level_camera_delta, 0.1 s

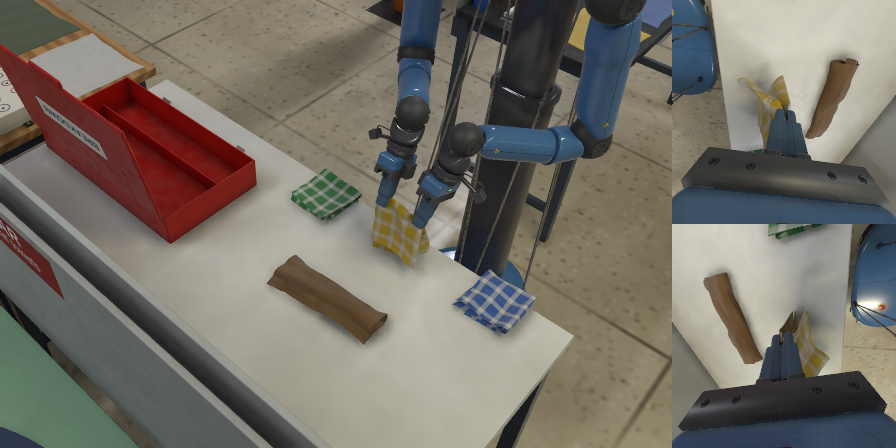R 143 1165 1197, -23 92 -31, 62 39 68, 4. L 222 1161 1126, -35 91 -21, -62 -39 -68, 2. Base. Camera 1305, 2 72 69, 100 -3 0

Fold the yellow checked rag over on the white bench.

R504492505507500494496 L504492505506500493498 B500500500
